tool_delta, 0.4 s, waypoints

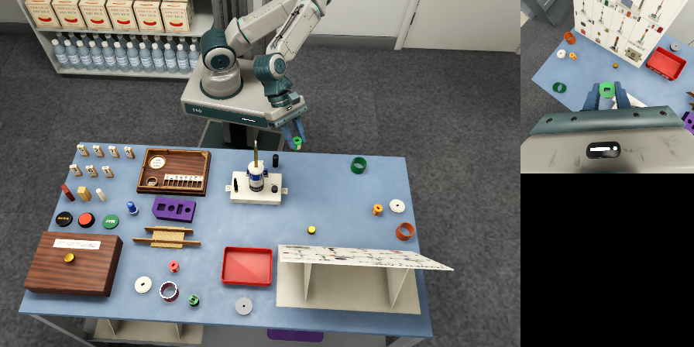R 104 953 715, 36 79 -50, -82 0 -58, 26. Base. Camera 1234, 0 84 54, 100 0 0

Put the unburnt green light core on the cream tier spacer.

R488563442473500534474 B500500500
